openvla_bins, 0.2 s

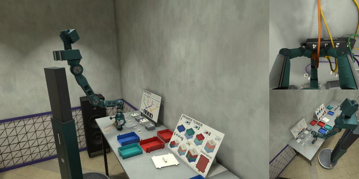R -145 383 1900, 5 95 32, 13 -32 94, 9, tips 0 -15 136, 15 8 137, -6 3 133. Base. Camera 825, -6 -97 -23

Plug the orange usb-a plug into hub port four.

128 128 128 128 128 128 0 128 126 129 130 130 131 126 130 130 128 128 128
